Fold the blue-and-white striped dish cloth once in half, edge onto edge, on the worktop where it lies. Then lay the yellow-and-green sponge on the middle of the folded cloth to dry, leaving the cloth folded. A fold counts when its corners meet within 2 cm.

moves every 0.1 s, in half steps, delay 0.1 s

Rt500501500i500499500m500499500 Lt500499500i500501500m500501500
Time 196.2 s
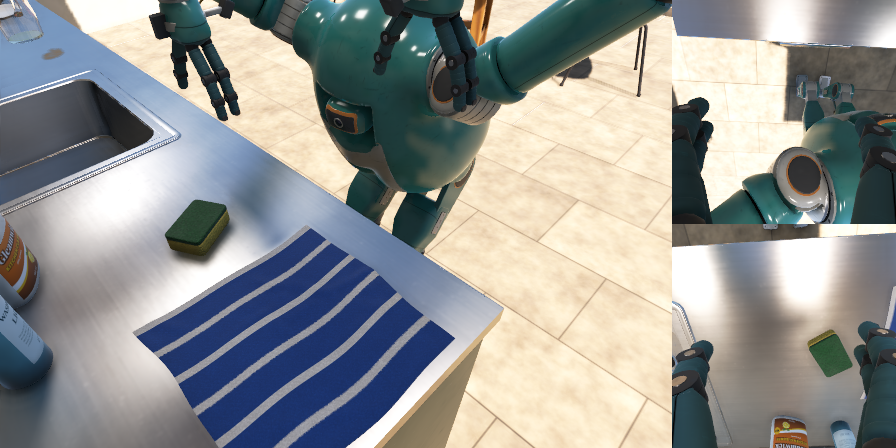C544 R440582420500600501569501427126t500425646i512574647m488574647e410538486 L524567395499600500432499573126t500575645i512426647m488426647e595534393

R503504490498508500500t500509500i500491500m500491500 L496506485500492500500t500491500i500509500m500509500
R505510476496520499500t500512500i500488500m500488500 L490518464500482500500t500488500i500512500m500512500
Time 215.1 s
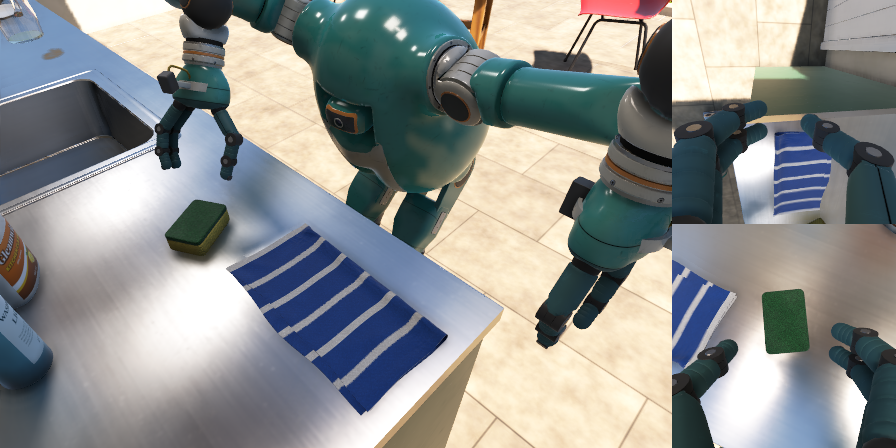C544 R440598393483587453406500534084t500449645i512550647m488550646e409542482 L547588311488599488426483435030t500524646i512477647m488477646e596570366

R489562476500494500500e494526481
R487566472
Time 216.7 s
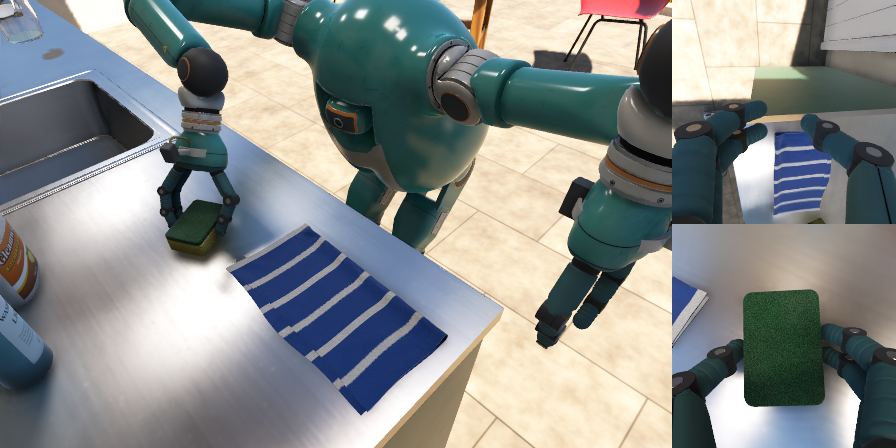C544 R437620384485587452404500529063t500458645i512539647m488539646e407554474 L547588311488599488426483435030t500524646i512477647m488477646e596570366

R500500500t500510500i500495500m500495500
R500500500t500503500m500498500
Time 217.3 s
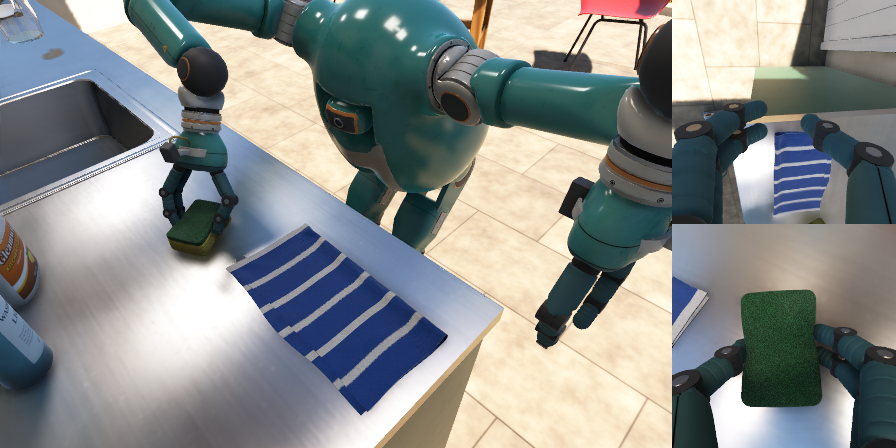C544 R437620384485587452404500529049t500465645i512531646m488531646e407554474 L547588311488599488426483435030t500524646i512477647m488477646e596570366

R513452492i500488498m500488498
R511466495t500508499i500492499m500492499
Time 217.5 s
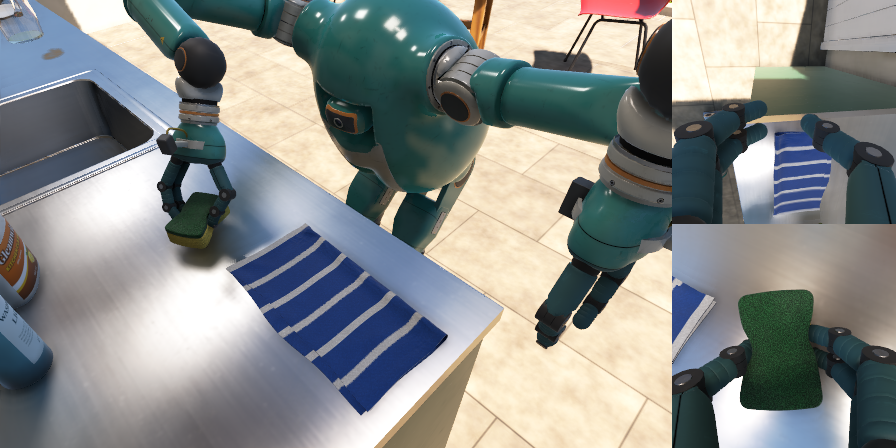C544 R437615383486587452404500529038t500471644i512526646m488527645e408552474 L547588311488599488426483435030t500524646i512477647m488477646e596570366

Rt500505500i500495500m500494500
Rt500503500m500496500
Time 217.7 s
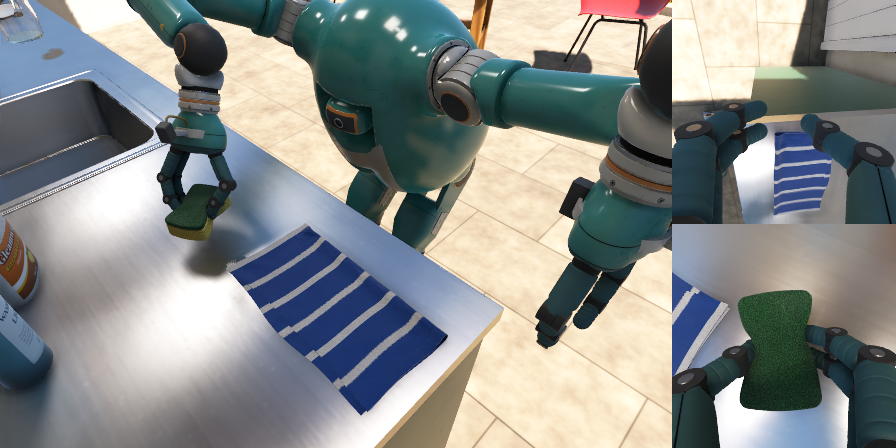C544 R439611383485587452404500529034t500472644i512523646m488524645e409550474 L547588311488599488426483435030t500524646i512477647m488477646e596570366

Rt500503500i500497500m500497500
R500500498t500503500
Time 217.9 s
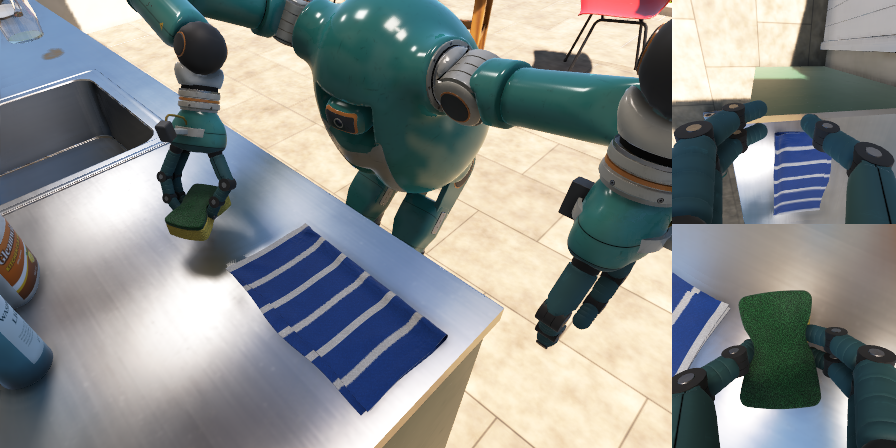C544 R438611383485587452404500529038t500470645i512525646m488525647e409550474 L547588311488599488426483435030t500524646i512477647m488477646e596570366

R502498498t500502500i500498500m500497500
R516486488
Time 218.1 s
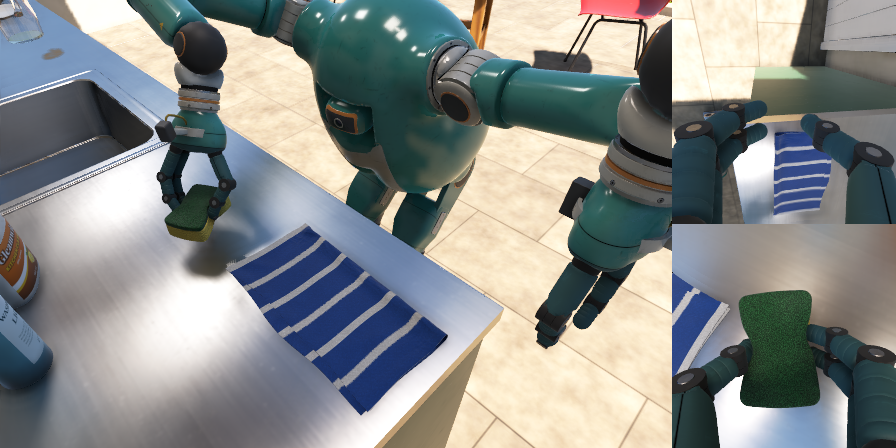C544 R439611382485587452404500529040t500468646i512525647m488526647e409550474 L547588311488599488426483435030t500524646i512477647m488477646e596570366

R535470476t500503499m500497499
R557466463i500497499m500497499
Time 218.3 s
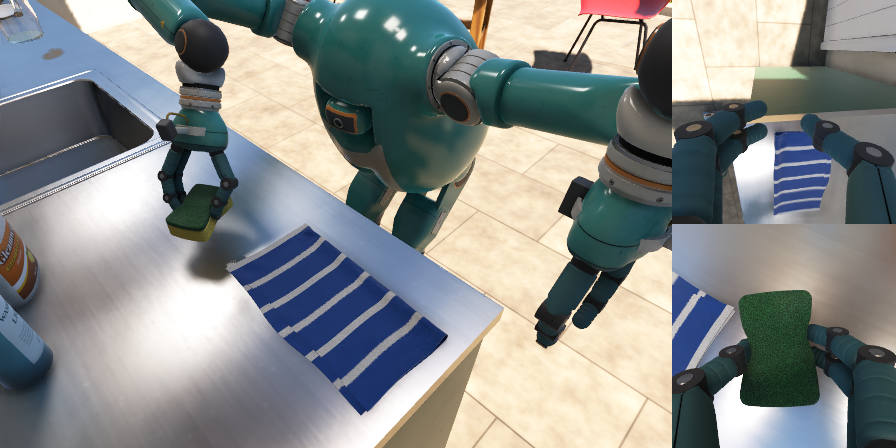C544 R441609381485587452404500529042t500467646i512526647m488527647e410549473 L547588311488599488426483435030t500524646i512477647m488477646e596570366

R571470453500502500500t500504499e562484443
R580476446i500497499e572486439
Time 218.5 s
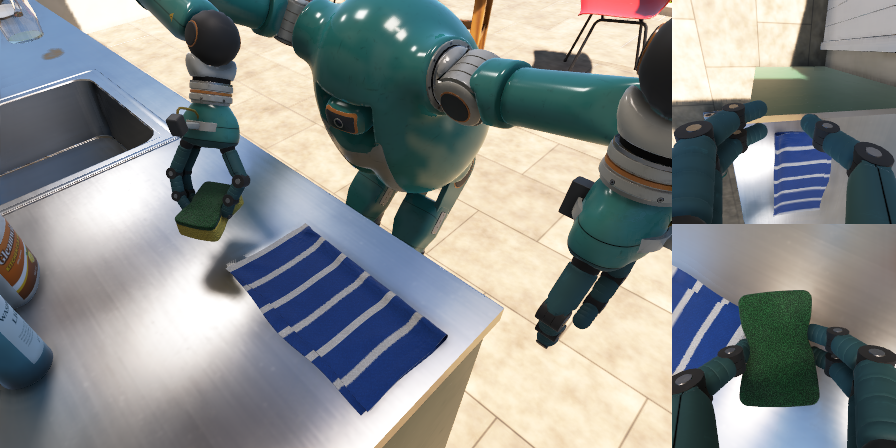C544 R447606376485587452404500530044t500466646i512527647m488527647e414548469 L547588311488599488426483435030t500524646i512477647m488477646e596570366

R584480442500502500500e579494438
R588490441500502500500t500504499e585504436
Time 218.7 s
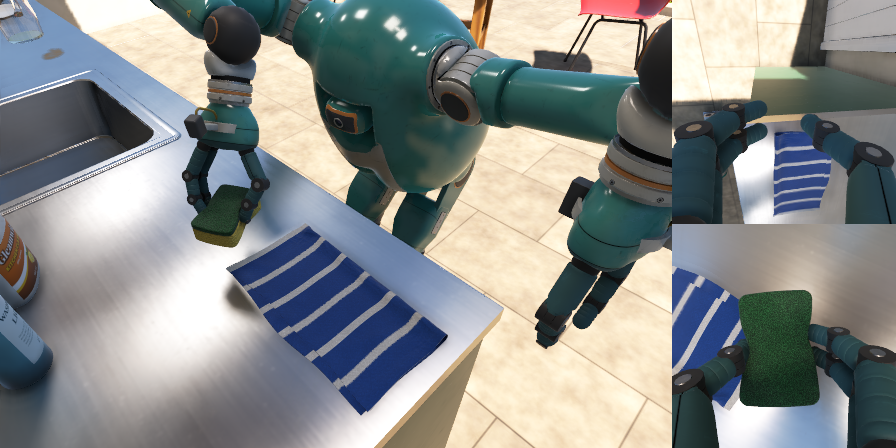C544 R456603370485587453405500530044t500466646i512527647m488528647e422546462 L547588311488599488426483435030t500524646i512477647m488477646e596570366

R588498441e589512439
R586506441498502500500e590520443
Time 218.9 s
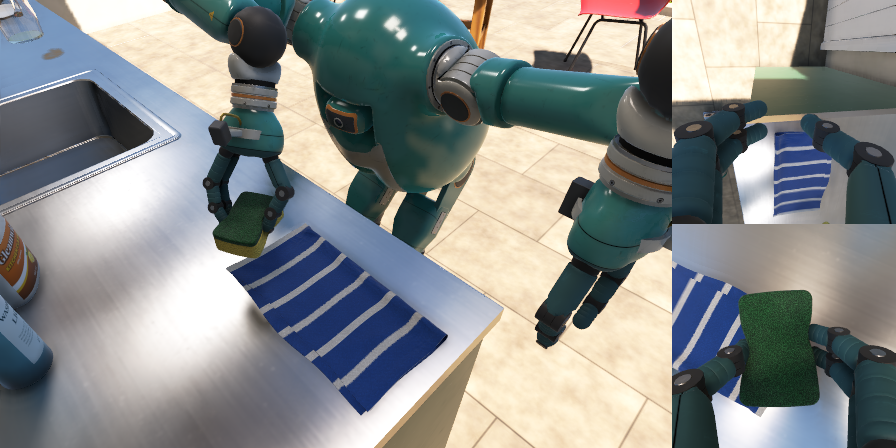C544 R465602364484587453405500531045t500465646i512527647m488528647e431547455 L547588311488599488426483435030t500524646i512477647m488477646e596570366

R584516442498504500500e594528448
R580530446e593536454
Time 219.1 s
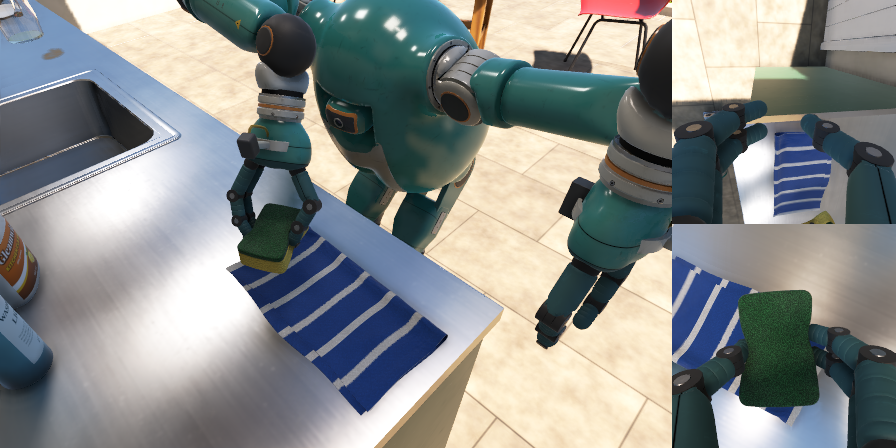C544 R474603357484587453405500532045t500465646i512527647m488528647e441549449 L547588311488599488426483435030t500524646i512477647m488477646e596570366

R571544451t500505500e588542459
R553552463
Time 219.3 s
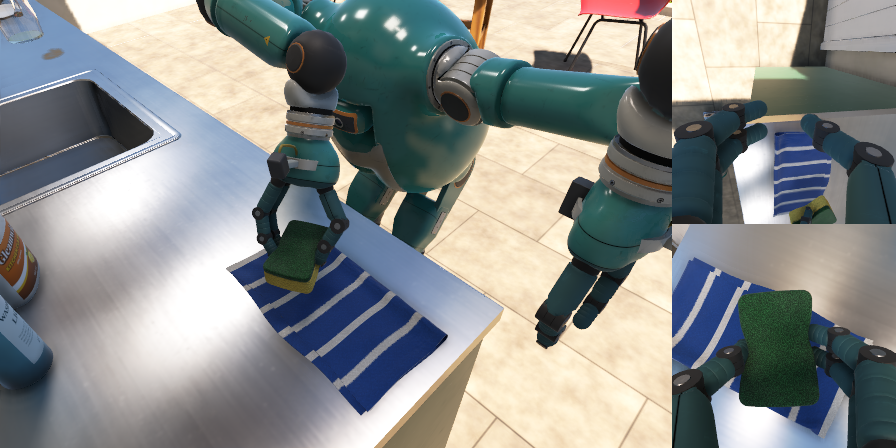C544 R483607351483587453406500533045t500465646i512527647m488528647e451552443 L547588311488599488426483435030t500524646i512477647m488477646e596570366

R536552474
R518546484
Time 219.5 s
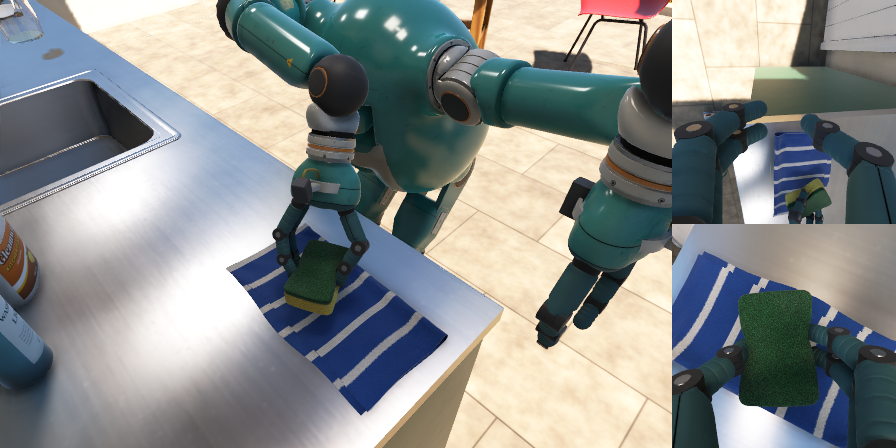C544 R488613348483587453406500533045t500465646i512527647m488528647e459557440 L547588311488599488426483435030t500524646i512477647m488477646e596570366

R509536493
R502520498
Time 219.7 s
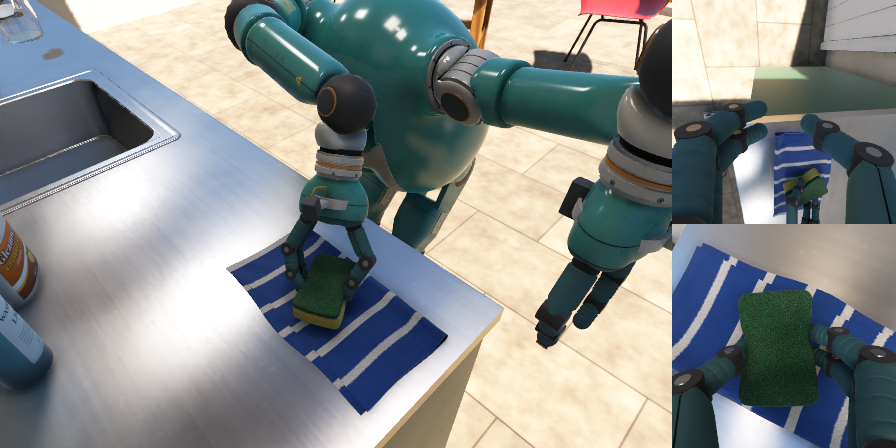C544 R490617346484587453406500533045t500465646i512527647m488528647e462561438 L547588311488599488426483435030t500524646i512477647m488477646e596570366

hold
hold
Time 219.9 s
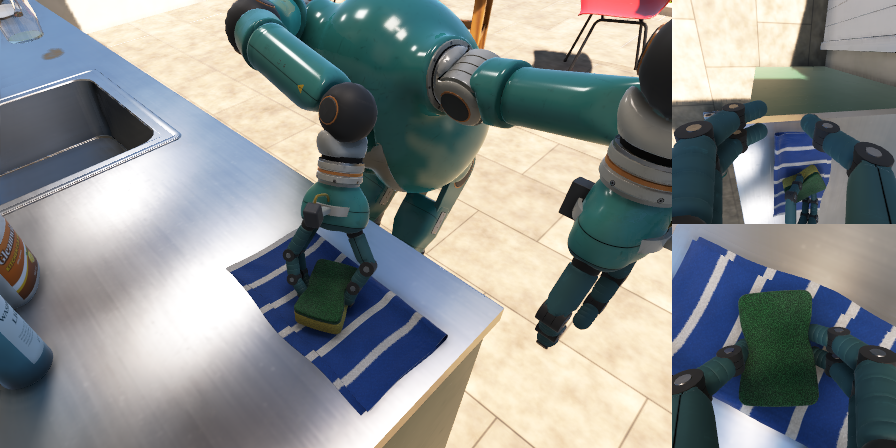C544 R490619346484587453406500533045t500465646i512527647m488528647e462562438 L547588311488599488426483435030t500524646i512477647m488477646e596570366

Ri500497499m500497499
R500498500t500501500i500502500m500502500
R500496500t500493500i500512500m500512500
Rt500486500i500520500m500519500
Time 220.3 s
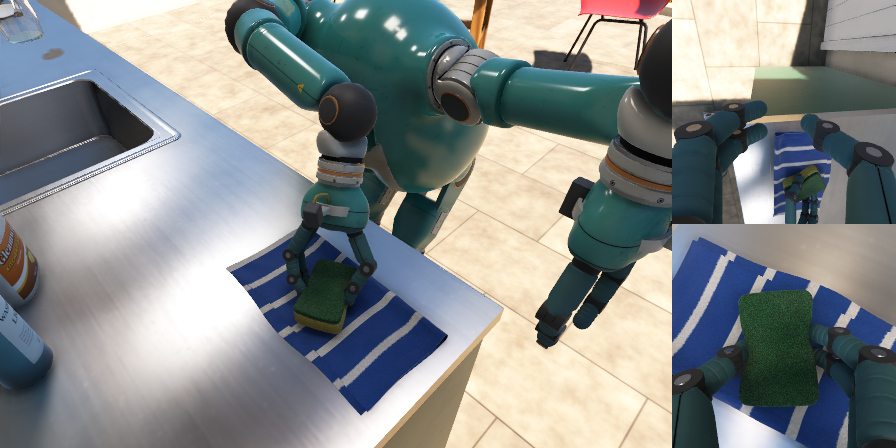C544 R490619346484587453406500533047t500465646i512528647m488529647e461562438 L547588311488599488426483435030t500524646i512477647m488477646e596570366

R500494502t500487499i500519499m500518499
R501490504t500490499m500513499
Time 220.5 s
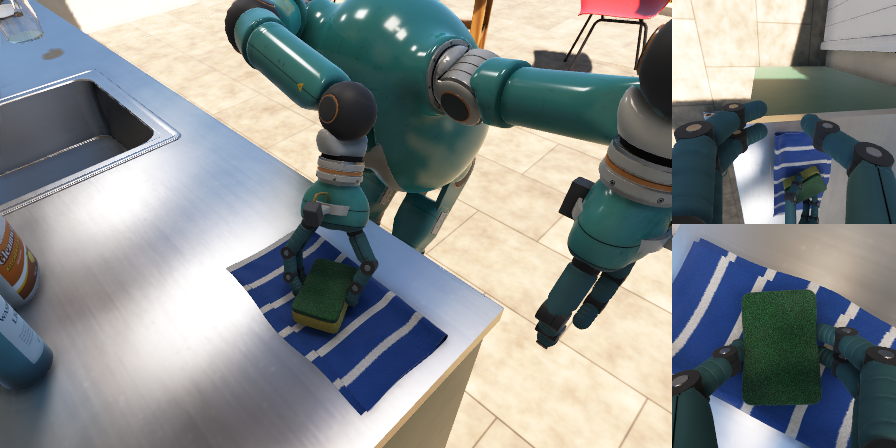C544 R490619346484587453406500533062t500458646i512537647m488537647e461562438 L547588311488599488426483435030t500524646i512477647m488477646e596570366

R503482506t500496499i500506499m500506499
R503472508m500502500
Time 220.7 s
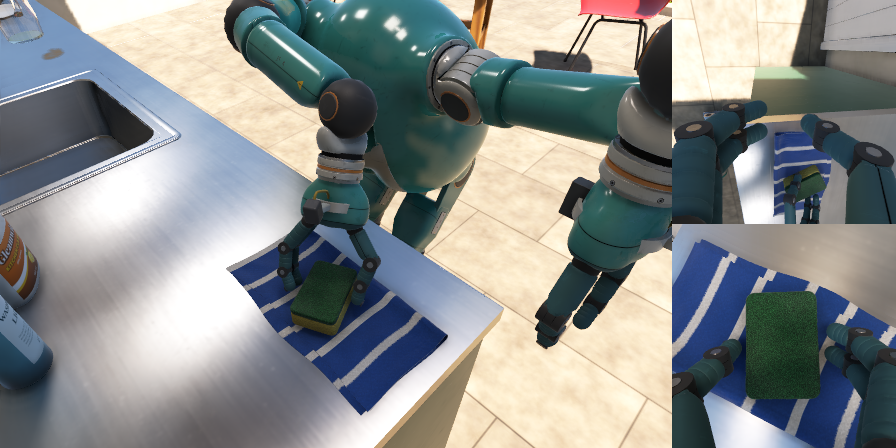C544 R490618347484587453406500533079t500451646i512548647m488547647e461562438 L547588311488599488426483435030t500524646i512477647m488477646e596570366

R504460513
R506450519
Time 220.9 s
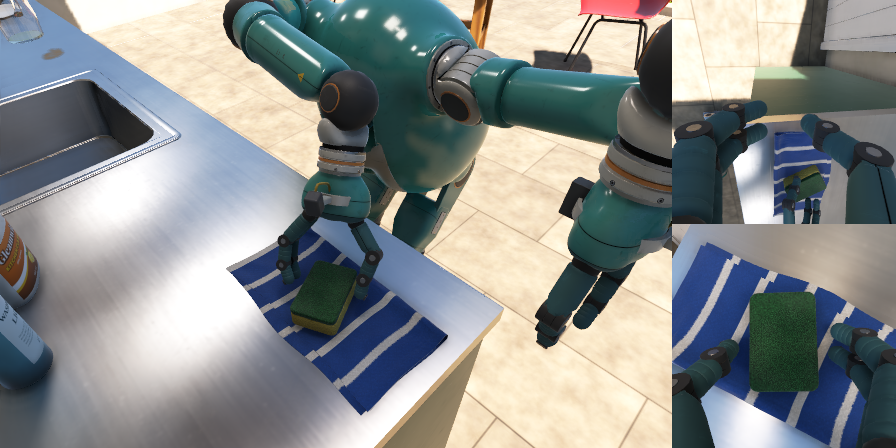C544 R490615347484586453406500533083t500450645i512549646m488549647e461560439 L547588311488599488426483435030t500524646i512477647m488477646e596570366

R506440529i500499500
R503436539e485446522
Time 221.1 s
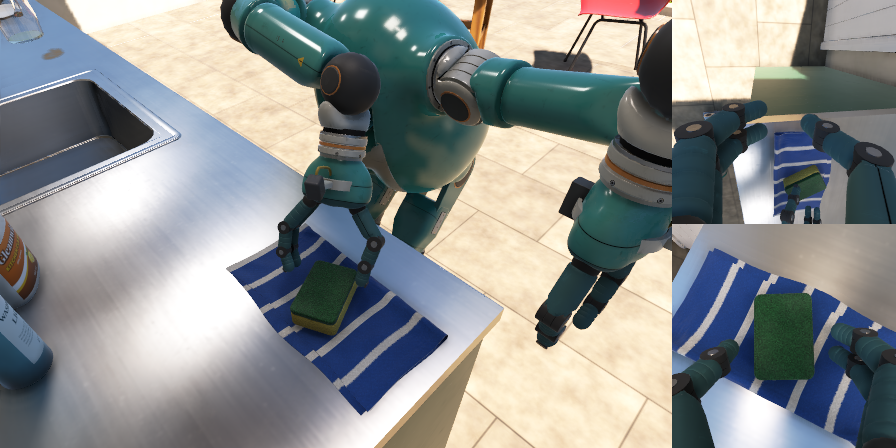C544 R491609349484586452406500533082t500450645i512550646m488550647e460557440 L547588311488599488426483435030t500524646i512477647m488477646e596570366

R501436553
R500442564
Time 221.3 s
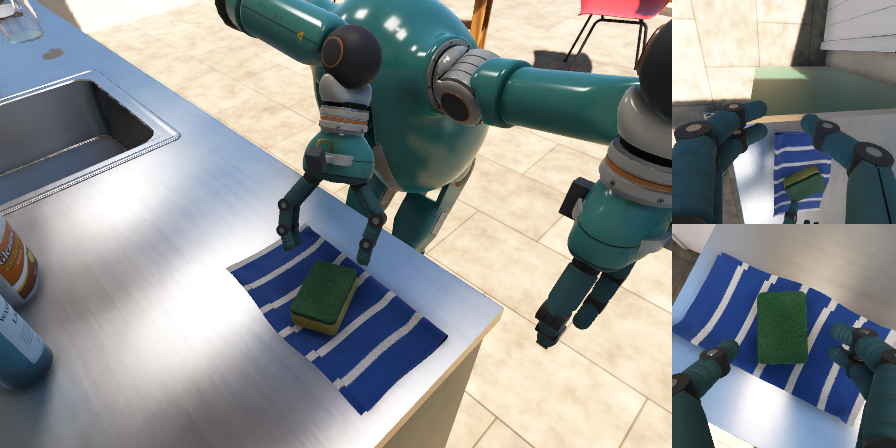C544 R491603353483586452406500533082t500450645i512549646m488549647e458551443 L547588311488599488426483435030t500524646i512477647m488477646e596570366

R496450574
R494458578
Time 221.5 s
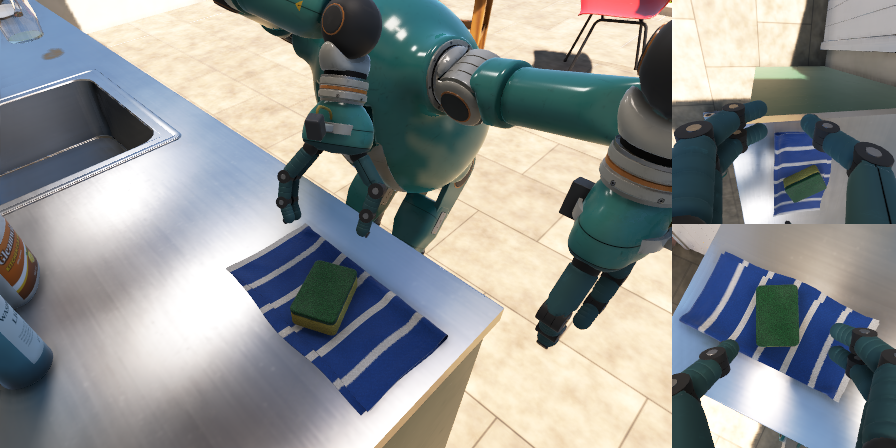C544 R491596360484586452406500533082t500450645i512549646m488549647e454545446 L547588311488599488426483435030t500524646i512477647m488477646e596570366

R492464578
R492470576
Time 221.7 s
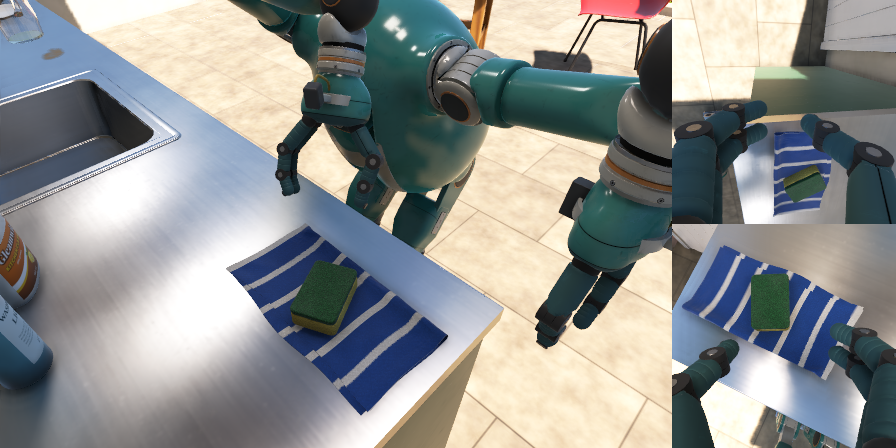C544 R491591368484586452406500533082t500450645i512549646m488549647e449540451 L547588311488599488426483435030t500524646i512477647m488477646e596570366

R493476566e460486527
R493484552e467496518
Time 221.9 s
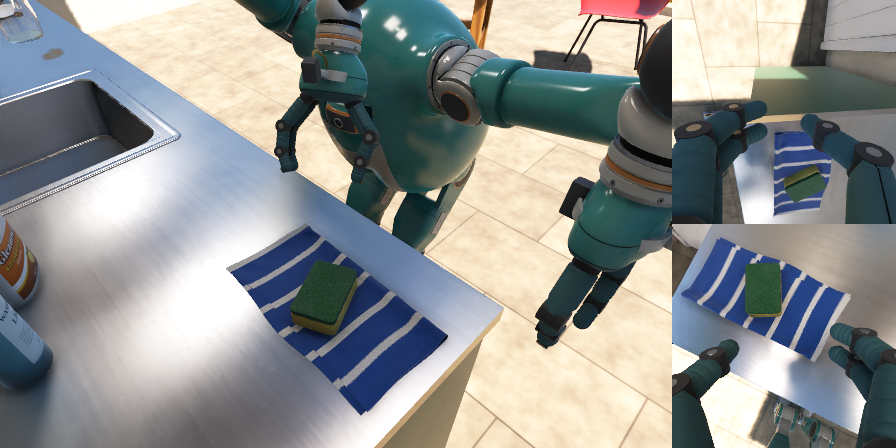C544 R490588377484586452406500533082t500450645i512549646m488549647e445536455 L547588311488599488426483435030t500524646i512477647m488477646e596570366

R494494528
R499498510
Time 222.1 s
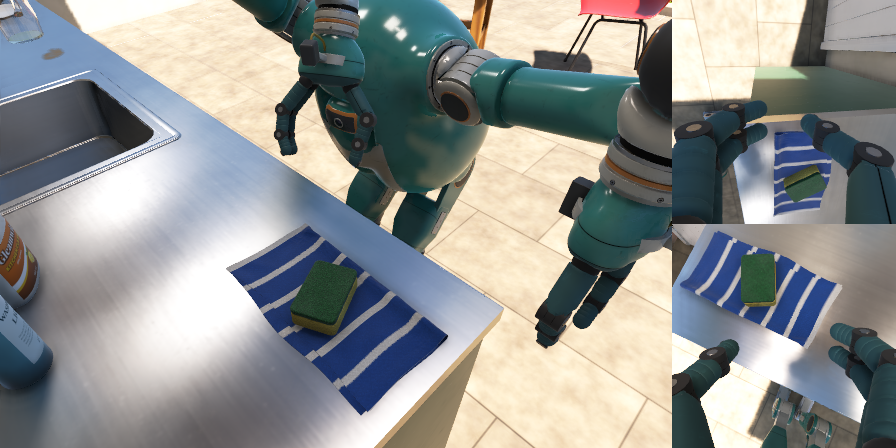C544 R489586383484586452406500533082t500450645i512549646m488549647e441535458 L547588311488599488426483435030t500524646i512477647m488477646e596570366

hold
hold
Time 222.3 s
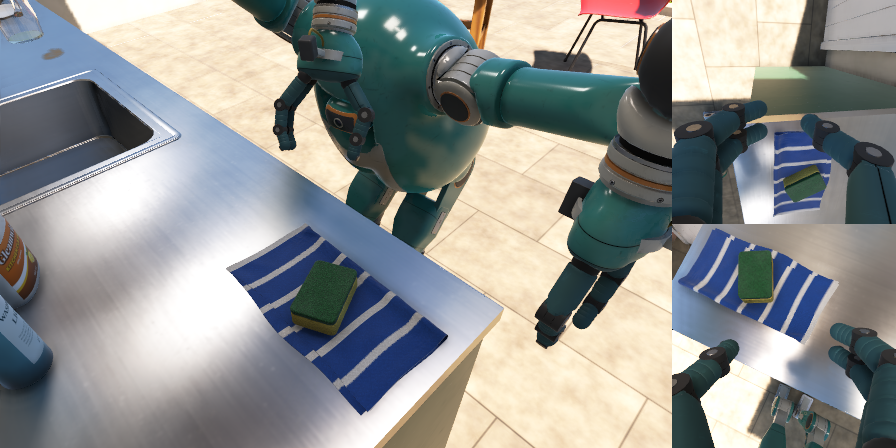C544 R489586384483586452406500533082t500450645i512549646m488549647e440535458 L547588311488599488426483435030t500524646i512477647m488477646e596570366

hold
hold
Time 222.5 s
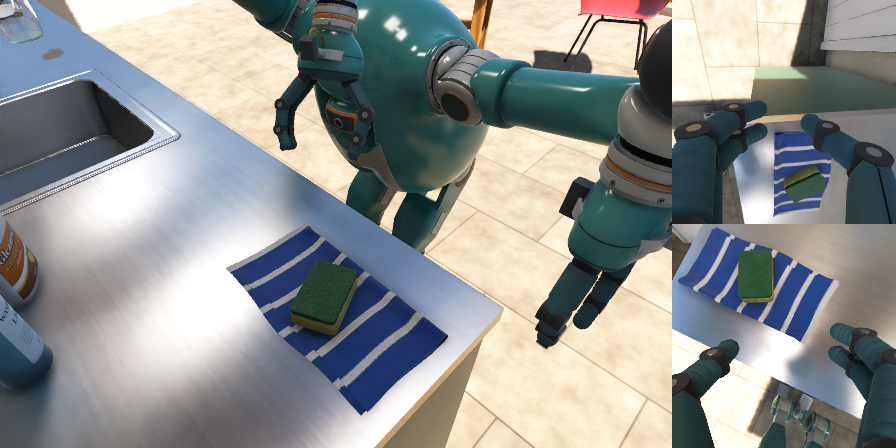C544 R489586384483586453406500533082t500450645i512549646m488549647e440535458 L547588311488599488426483435030t500524646i512477647m488477646e596570366

hold
hold
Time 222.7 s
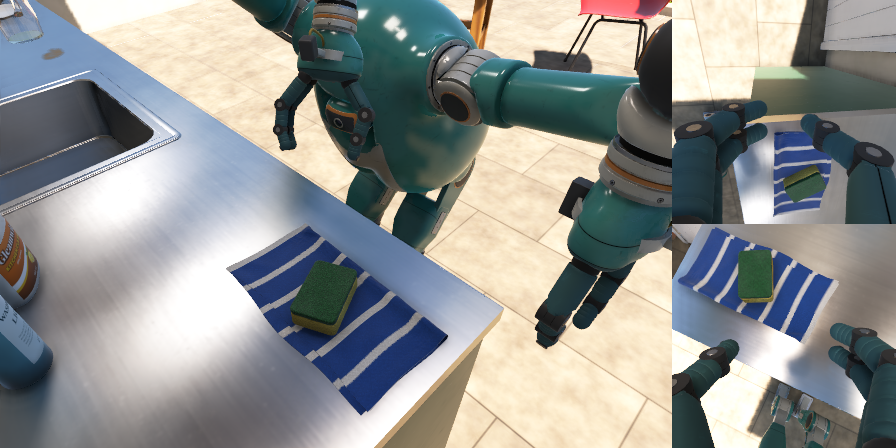C544 R489586384483587453406500533082t500450645i512549646m488549647e440535458 L547588311488599488426483435030t500524646i512477647m488477646e596570366

hold
hold
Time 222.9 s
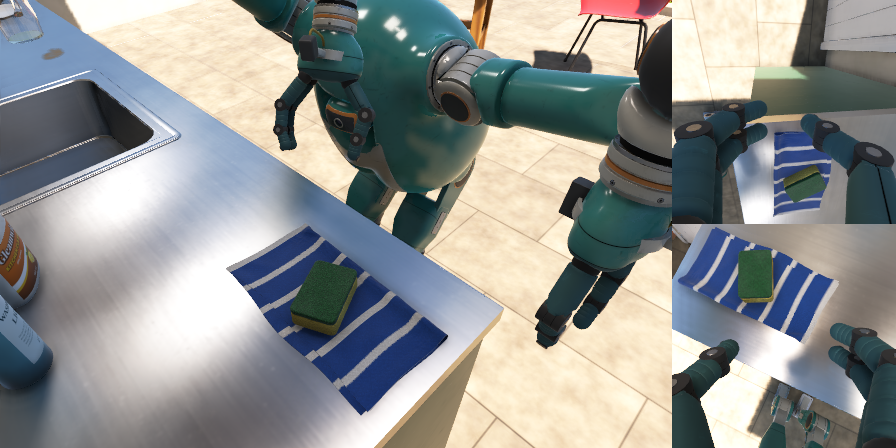C544 R489586384483587453406500533082t500450645i512549646m488549647e440535458 L547588311488599488426483435030t500524646i512477647m488477646e596570366

hold
hold
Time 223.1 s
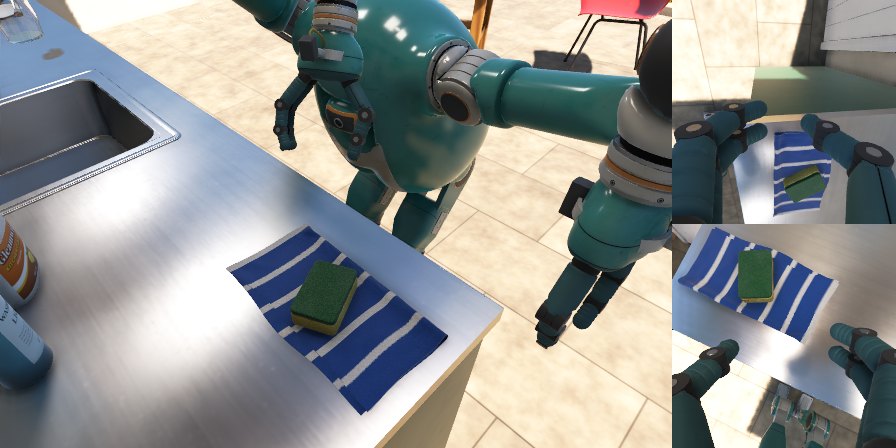C544 R489586384483587453406500533082t500450645i512549646m488549647e440535458 L547588311488599488426483435030t500524646i512477647m488477646e596570366

done
